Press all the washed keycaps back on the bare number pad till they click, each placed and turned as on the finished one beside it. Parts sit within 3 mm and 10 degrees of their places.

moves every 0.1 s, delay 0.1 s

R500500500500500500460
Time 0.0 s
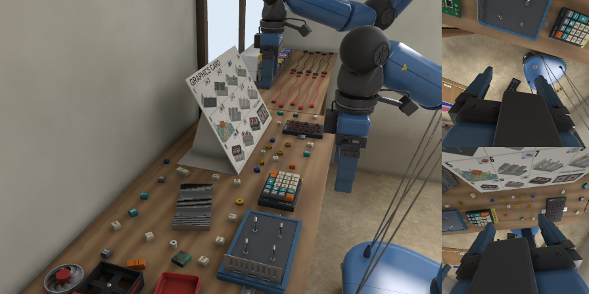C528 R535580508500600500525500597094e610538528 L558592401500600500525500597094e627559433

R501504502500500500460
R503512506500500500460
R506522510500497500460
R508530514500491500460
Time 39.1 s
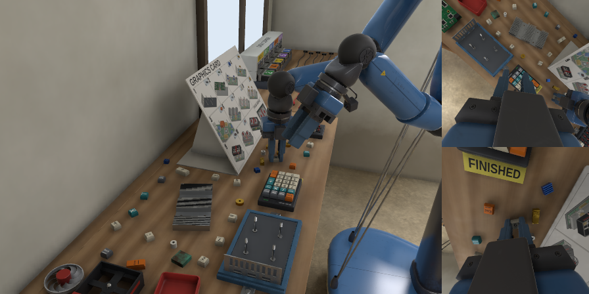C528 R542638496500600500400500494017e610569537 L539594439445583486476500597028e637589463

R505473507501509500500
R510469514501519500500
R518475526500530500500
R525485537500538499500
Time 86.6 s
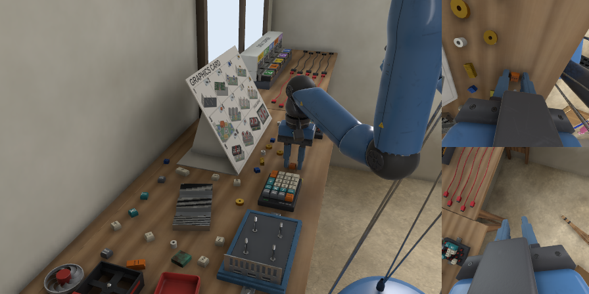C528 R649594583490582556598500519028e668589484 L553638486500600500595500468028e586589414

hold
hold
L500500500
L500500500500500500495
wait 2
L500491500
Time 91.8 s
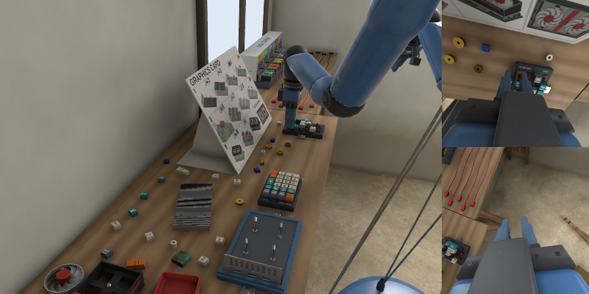C528 R650594582489582556598500519028e668589484 L559631542500600500533500595020e574577464

L496486495500499500508
L487477488
L480479476
L476488462500499500500
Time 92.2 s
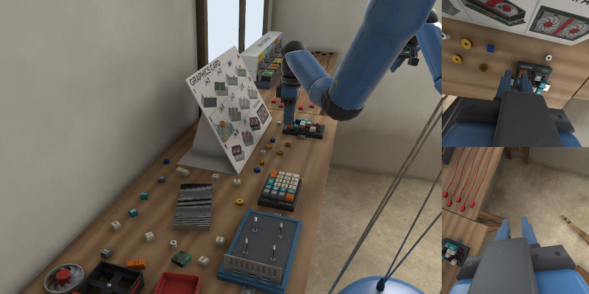C528 R649594584490583555598500519028e668589485 L555625538500600500532500595027e573580459

L473495454500498500500
L474500450500497500500
L476501449
L476500448501498502500
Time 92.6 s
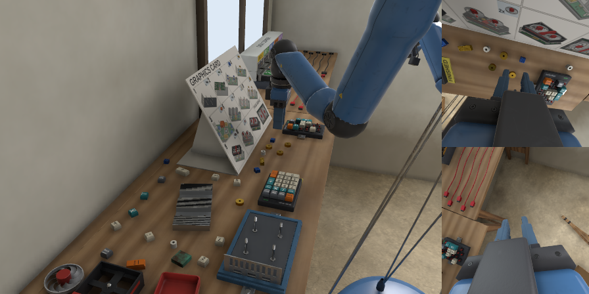C528 R649594583489582556598500519028e668589484 L545623520500600501529499596028e573584447

L477500448503498503500
L477500447503498502500
L476500448501498501500
L474500449499498501500
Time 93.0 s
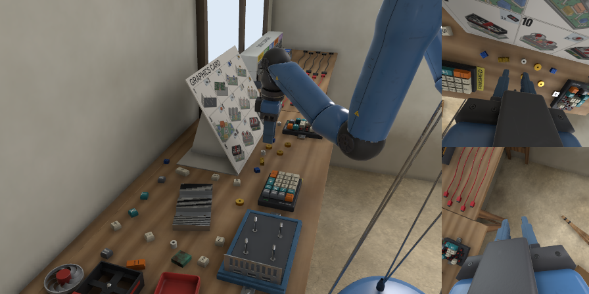C528 R649594583489582556598500519028e668589484 L533623494498600505526496596028e578589427

L471501450498498501500
L468501452498498501500
L465500454499498501500
L460500458499497501500
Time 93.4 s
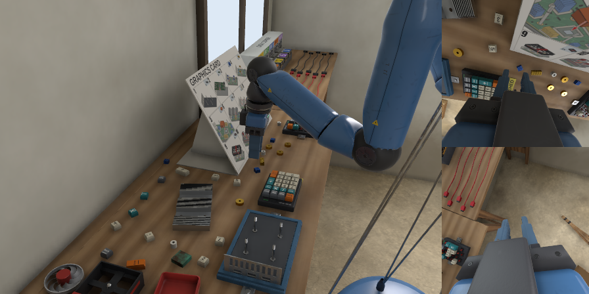C528 R649594583489583556598500519028e668589484 L520623472497600503523497597028e581589422

L455500464
L449500474499498501500
L445500483498498501500
L443500494498498499500
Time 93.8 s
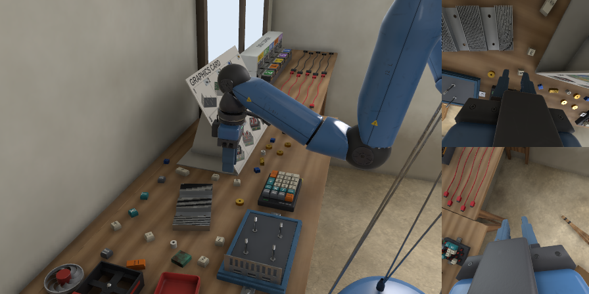C528 R650594583489582556598500519028e668589484 L503623458496600503520498598028e574589424

L443500503498498496500
L443499512498498497500
L445500518499498500500
L451505522500498501500
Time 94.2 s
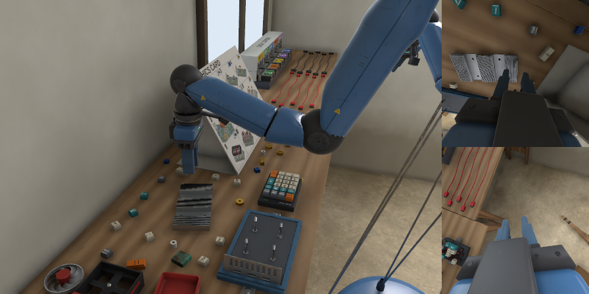C528 R649594583489582556598500519028e668589484 L478623458501600500517500598028e551582432

L459511522500498501500
L473517516500498501500
L486520509
L495517504
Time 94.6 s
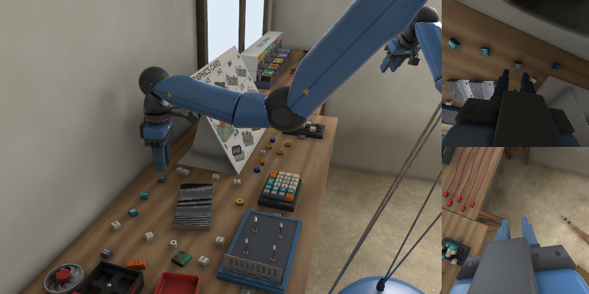C528 R649594583490583556598500519028e668589484 L460630467501600500514500599028e534573439

L499511501
L500505500
hold
hold
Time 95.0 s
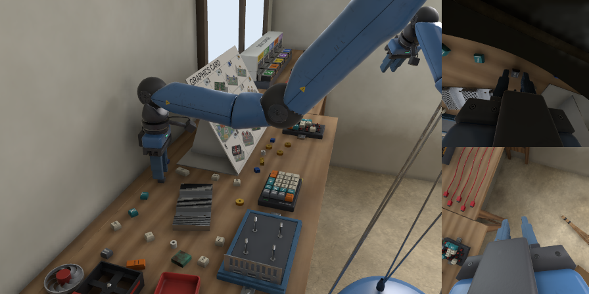C528 R649594583490582556598500519028e668589484 L460634467500600500514500599028e534572439

L501502500500501500500
L503504500500503500500
L502506500
L501508500
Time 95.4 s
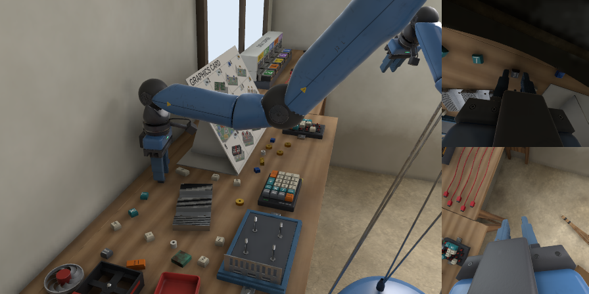C528 R649594583490583556598500519028e668589484 L460635467500600500517500599028e535573439

L500507500
L500506500
hold
hold
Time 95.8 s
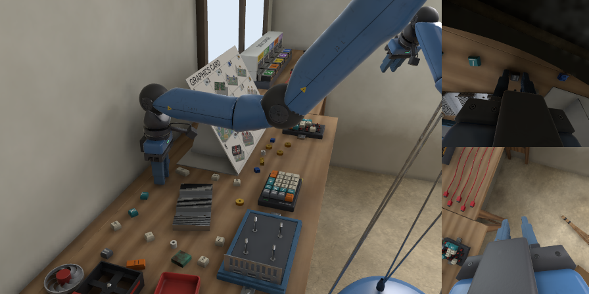C528 R649594583490582556598500519028e668589484 L460638467500600500517500599028e535573439

L500500500500500500485
hold
hold
hold
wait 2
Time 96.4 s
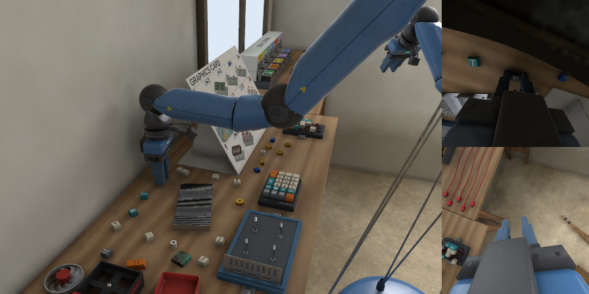C528 R649594583490582556598500519028e668589484 L460638467500600500517500599018e535573439

hold
hold
L501491500500500500495
L502481499500501500500
L507473496500504500500
